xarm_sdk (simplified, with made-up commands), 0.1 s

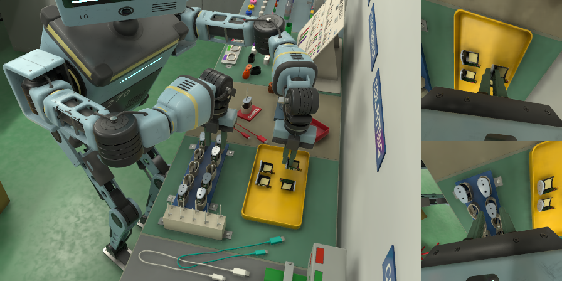R 434 29 885, 0 2 -100, 93 36 1, 33. L 626 120 862, -3 -5 -100, 90 44 -5, 7. Base. Camera 990 -685 1720, -46 57 -67, 78 63 0
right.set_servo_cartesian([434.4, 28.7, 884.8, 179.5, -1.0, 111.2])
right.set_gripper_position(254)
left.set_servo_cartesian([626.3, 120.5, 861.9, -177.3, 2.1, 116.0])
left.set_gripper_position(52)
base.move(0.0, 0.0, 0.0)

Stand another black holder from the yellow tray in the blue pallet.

right.set_servo_cartesian([440.4, 25.0, 924.7, 176.5, -7.8, 105.0])
right.set_gripper_position(386)
left.set_servo_cartesian([619.0, 110.8, 897.2, -172.5, 8.3, 126.6])
left.set_gripper_position(3)
base.move(0.1, -0.2, 0.0)
